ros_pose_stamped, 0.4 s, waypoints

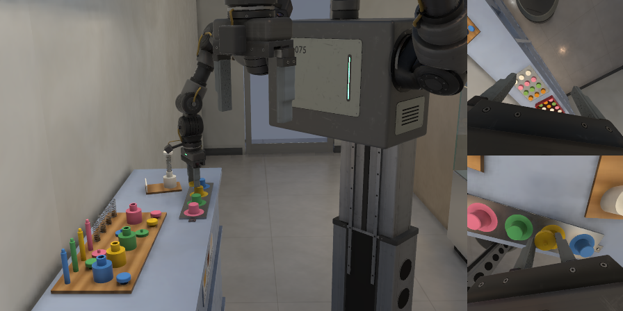R 40 -648 65, 0 0 -100, -23 -97 0, 40. L 575 236 524, 0 0 -100, 0 100 0, 110. Base. Camera 1051 741 657, -63 -73 -28, -75 66 -3
right_pose: {position: {x: 0.0397, y: -0.6484, z: 0.0650}, orientation: {x: -0.993, y: 0.117, z: 0.001, w: 0.001}}
right_gripper: {position: 0.0398}
left_pose: {position: {x: 0.5754, y: 0.2360, z: 0.5243}, orientation: {x: 0.000, y: 1.000, z: 0.000, w: 0.000}}
left_gripper: {position: 0.1100}
base: {forward: 0.0000, left: 0.0000, turn_left: 0.000}

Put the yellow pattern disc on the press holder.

right_pose: {position: {x: 0.0162, y: -0.6568, z: 0.0628}, orientation: {x: -0.993, y: 0.117, z: 0.000, w: 0.000}}
right_gripper: {position: 0.0341}
left_pose: {position: {x: 0.5759, y: 0.2358, z: 0.5242}, orientation: {x: 0.000, y: 1.000, z: 0.000, w: 0.000}}
